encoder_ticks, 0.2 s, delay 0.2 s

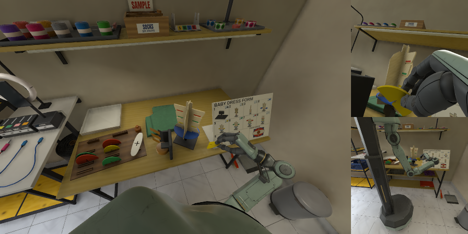R joints 10 17 102 100 -107 -39, 468 168 979, -35 75 -56, 16 64 75, 0, tips 21 48 148, 31 67 149, 7 65 149, -13 52 68. Torso joints 539. Base. Head 51 46. Camera 81 62 1520, 44 54 -72, 77 -63 0
2157,2244,3205,3190,826,1604,0,21,48,148,31,67,149,7,65,149,-13,52,68,539,0,0,2048,2624,2571

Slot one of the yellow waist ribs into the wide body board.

2119,2291,3192,3210,811,1451,0,19,77,135,28,53,144,7,53,143,-13,52,68,539,0,0,2048,2623,2571
